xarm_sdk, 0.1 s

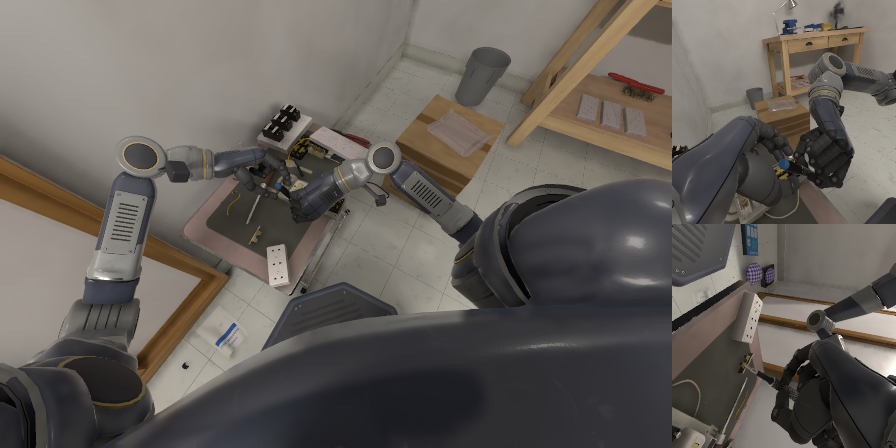R 396 -14 605, 58 58 -57, -71 71 0, 1, tips 18 35 106, 20 56 108, 7 45 63, -10 43 56, -22 42 51. L 415 12 660, -37 -48 -80, -50 83 -26, 26, tips 15 -26 125, 23 -67 126, 6 -67 125, -10 -40 66, -21 -39 60. Camera 91 -19 1082, 42 -14 -90, -31 -95 0
right.set_servo_cartesian([396.2, -13.6, 604.8, 179.9, 55.0, -134.9])
right.set_gripper_position(8)
right.move_thumb(18.0, 34.6, 105.7)
right.move_index(19.8, 55.7, 108.1)
right.move_middle(6.6, 45.2, 63.0)
right.move_ring(-10.5, 42.6, 55.9)
right.move_little(-22.2, 42.3, 50.9)
left.set_servo_cartesian([414.9, 12.4, 659.6, -161.9, -32.8, -158.8])
left.set_gripper_position(232)
left.move_thumb(15.2, -26.2, 124.6)
left.move_index(23.4, -67.4, 125.7)
left.move_middle(6.3, -67.4, 125.5)
left.move_ring(-10.1, -40.2, 66.2)
left.move_little(-21.4, -39.2, 59.5)

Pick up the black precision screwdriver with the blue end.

right.set_servo_cartesian([396.1, -13.6, 604.9, 179.9, 55.0, -134.9])
right.set_gripper_position(2)
right.move_thumb(18.9, 42.1, 102.4)
right.move_index(20.6, 47.1, 103.2)
right.move_middle(6.6, 44.4, 62.7)
right.move_ring(-10.7, 42.9, 55.8)
right.move_little(-21.8, 42.2, 50.7)
left.set_servo_cartesian([414.1, 10.5, 656.9, -162.0, -32.6, -158.8])
left.set_gripper_position(233)
left.move_thumb(15.3, -25.5, 124.4)
left.move_middle(6.3, -66.8, 125.2)
left.move_ring(-10.1, -39.9, 66.8)
left.move_little(-20.7, -39.2, 59.4)
